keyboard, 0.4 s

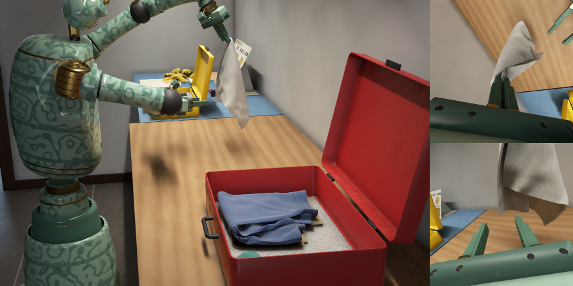R -66 543 2243, 81 8 58, 58 0 -82, 51. L 38 295 2225, 47 88 8, -72 33 61, 3. Base. Camera 731, 0 30 95, 100 2 0

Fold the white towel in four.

R> d20 r2 w25 e2 x5 L> x3
